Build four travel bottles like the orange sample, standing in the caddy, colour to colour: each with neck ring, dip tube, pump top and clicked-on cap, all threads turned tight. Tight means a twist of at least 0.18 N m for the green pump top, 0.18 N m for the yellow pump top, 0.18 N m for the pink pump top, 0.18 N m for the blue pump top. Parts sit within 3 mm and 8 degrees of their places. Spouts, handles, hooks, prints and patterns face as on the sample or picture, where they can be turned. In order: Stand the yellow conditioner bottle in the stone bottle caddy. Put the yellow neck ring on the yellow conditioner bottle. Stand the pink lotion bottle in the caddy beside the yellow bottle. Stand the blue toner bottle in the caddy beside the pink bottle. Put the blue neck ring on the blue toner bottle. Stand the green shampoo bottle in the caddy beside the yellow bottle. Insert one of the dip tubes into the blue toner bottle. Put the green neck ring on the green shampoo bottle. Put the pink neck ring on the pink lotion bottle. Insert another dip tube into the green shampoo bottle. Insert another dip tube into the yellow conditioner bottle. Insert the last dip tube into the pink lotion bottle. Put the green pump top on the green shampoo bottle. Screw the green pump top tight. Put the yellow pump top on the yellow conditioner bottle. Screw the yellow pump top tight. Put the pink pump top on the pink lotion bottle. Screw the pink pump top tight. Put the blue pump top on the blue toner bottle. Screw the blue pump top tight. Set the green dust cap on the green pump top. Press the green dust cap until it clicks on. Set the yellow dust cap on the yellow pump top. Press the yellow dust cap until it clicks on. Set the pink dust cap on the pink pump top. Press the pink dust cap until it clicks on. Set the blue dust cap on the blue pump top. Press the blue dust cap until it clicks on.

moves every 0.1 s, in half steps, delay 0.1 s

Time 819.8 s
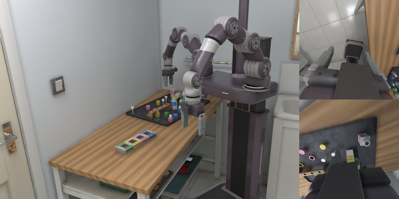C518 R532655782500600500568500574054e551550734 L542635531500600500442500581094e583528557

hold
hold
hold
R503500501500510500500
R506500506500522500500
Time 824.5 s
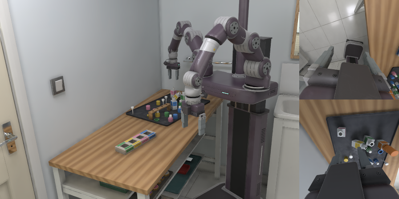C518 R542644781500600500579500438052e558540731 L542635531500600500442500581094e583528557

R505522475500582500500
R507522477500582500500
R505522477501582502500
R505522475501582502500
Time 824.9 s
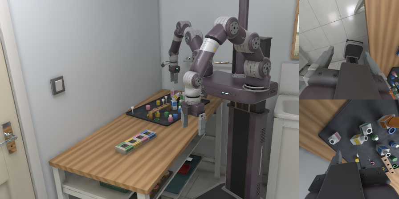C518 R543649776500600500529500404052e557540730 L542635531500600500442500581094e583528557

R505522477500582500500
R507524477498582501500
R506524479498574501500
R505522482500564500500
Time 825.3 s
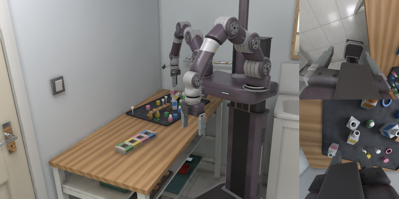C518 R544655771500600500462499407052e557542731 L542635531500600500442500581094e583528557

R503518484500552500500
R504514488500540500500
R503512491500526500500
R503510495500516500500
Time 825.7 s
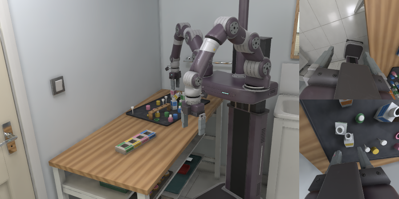C518 R544658768500600499434500424052e556543731 L542635531500600500442500581094e583528557

hold
R502500499
hold
hold
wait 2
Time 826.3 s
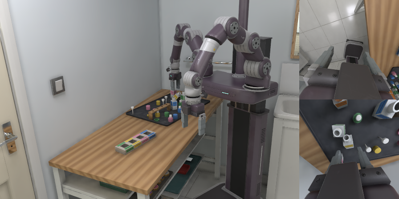C518 R544660767500600499429500429052e556544731 L542635531500600500442500581094e583528557

hold
R506510494
R511524490501498502500
R515540487e500522519 Le500502500
R515546487502496499500
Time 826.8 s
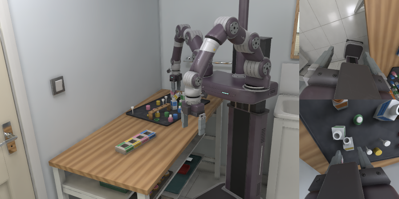C518 R546664766499600500430499429052e557545732 L542635531500600500442500581094e583528557

R510544492
R503532497
R501518497
R501508497
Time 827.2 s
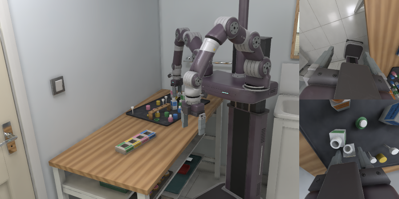C518 R547672765500600500431500428052e556551735 L542635532500600500442500581094e583528557

hold
hold
R502498499500500500480
hold
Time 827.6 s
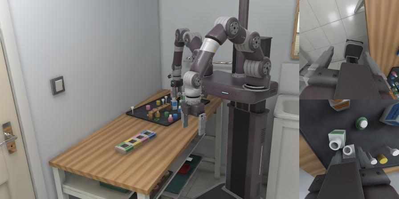C518 R547673765500600500431500428047e556552736 L542635531500600500442500581094e583528557

R500500500
hold
R502500499500500500495
hold
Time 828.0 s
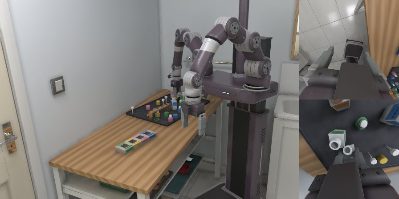C518 R547673765500600500431500428036e556552736 L542635531500600500442500581094e583528557

hold
R502484499
R501466497
R499444496500498500500
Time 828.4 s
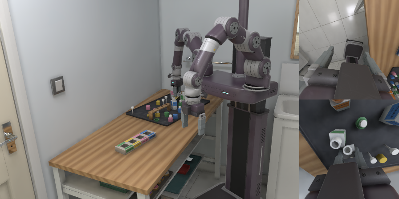C518 R547670765500600500431500428036e556549735 L542635532500600500442500581094e583528557

R492430488500490500500
R465430463500460500500
R438442434498430501500
R423460418498414501500
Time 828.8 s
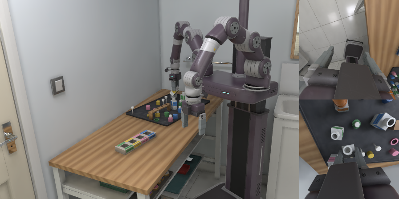C518 R540656758500600501453500412036e552537726 L543635531500600500442500581094e583528557

R421472412498410501500
R422482410500408500500
R426486409498408501500
R430488407498406501500
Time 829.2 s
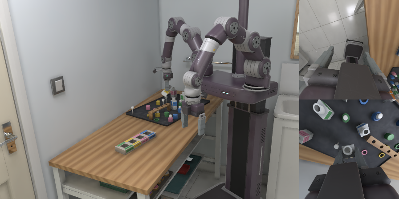C518 R525652742500600501509501400036e544532718 L542635531500600500442500581094e583528558

R432490409498406501500
R433492406498408501500
R437494405498408501500
R438496402498408501500
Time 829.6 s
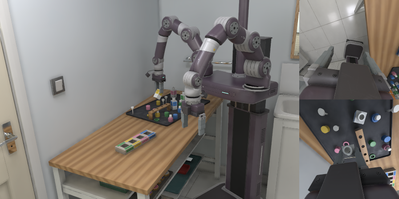C518 R510651723500600500570500428036e534529705 L542635531500600500442500581094e583528557

R442496401499408503500
R444498400499408503500
R448498399498406501500
R450500399501406502500
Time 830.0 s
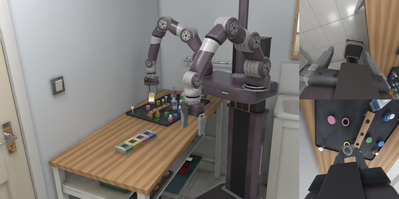C518 R498650702500600501599500488036e525529692 L542635531500600500442500581094e583528558

R450500399502408508500
R452502400506410517500
R454502399508412525500
R456502397509414529500
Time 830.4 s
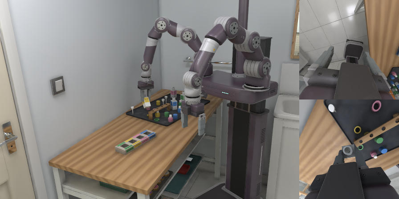C518 R487651681492600502585506552036e520529677 L542635531500600500442500581094e583528558

R455500395510414530500
R459502394512412530500e494512437
R463504388514414531500e492516437
R464506383518414534500e491520435
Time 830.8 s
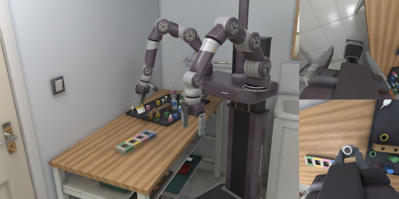C518 R477652660470596498536512593036e519530665 L542635531500600500442500581094e583528558

R466506383518416536500e491526435
R470506383518416536500
R473508385520418536500
R479512391520426529500
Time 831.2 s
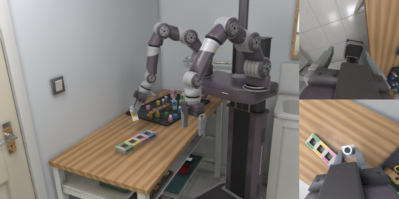C518 R470653636452587487474500597036e518535651 L542635531500600500442500581094e583528558

R485514402521434520500
R491516421520446515500
R493518439516460510500
R496516463510474505500
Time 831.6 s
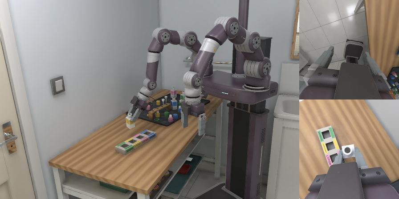C518 R466657617448582477437481575036e517542640 L542635531500600500442500581094e583528558

R500512481505486503500
R502506493
hold
hold
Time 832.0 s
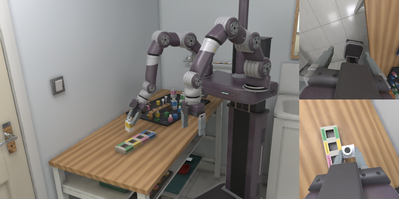C518 R466660613449582476430477568036e516545637 L542635531500600500442500581094e583528558

hold
hold
hold
R501498504
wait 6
R506500487497498499500
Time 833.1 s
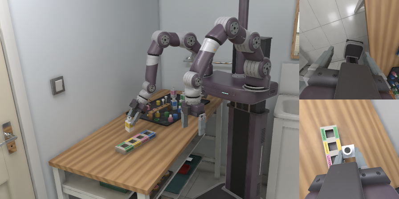C518 R466660614449582476431477568036e516546638 L542635531500600500442500581094e583528558

R509504470495496497500
R515510449492492494500
R519514437487490492500
R517512437486492490500
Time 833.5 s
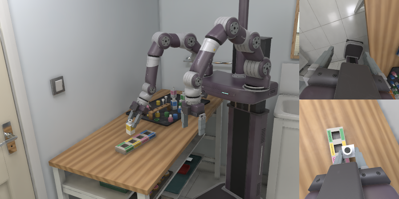C518 R468662604453583469427484566036e516548634 L542635531500600500442500581094e583528558

R516510446489492491500
R512506467492494494500
R507504483
hold
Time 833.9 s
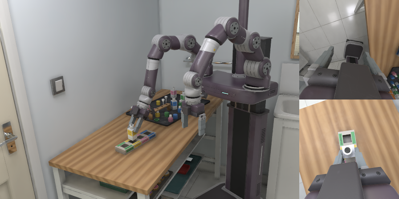C518 R470664596459583462424491564036e516550631 L542635531500600500442500581094e583528558

R502498499498500501500
R503498501
hold
hold
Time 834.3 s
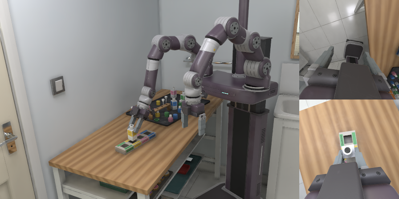C518 R470664596458582462424492564036e516551631 L542635531500600500442500581094e583528558

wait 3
R500506500
R500514500
R501514502
R503508501
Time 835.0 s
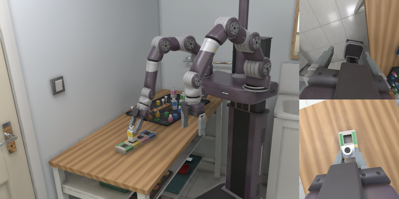C518 R470666596459582462424492564036e515552631 L542635531500600500442500581094e583528558

R503504497
R503500491
R502502493
R501506497
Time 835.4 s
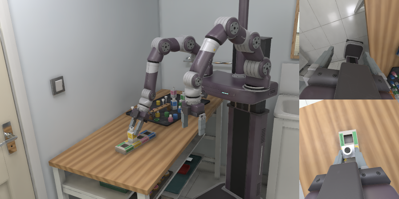C518 R470667595458583462424491564036e515554630 L542635531500600500442500581094e583528558

R503508501
R503506501
R503504501
hold
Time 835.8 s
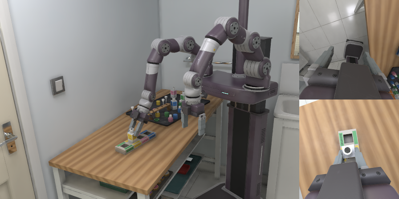C518 R470669595458582462424491564036e515555629 L542635531500600500442500581094e583528558

hold
R499502504490500495500
R497508509482500489500
R499512509484500495500
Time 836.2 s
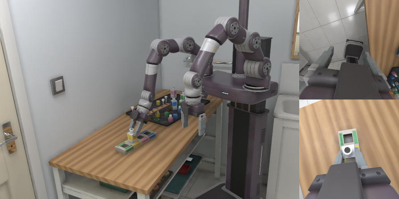C518 R470670596461581457424498565036e512557632 L543635531500600500442500581094e583528558

R502512508489500504500
R506508504494500506500
R505504503497500505510
R503502501499500503508
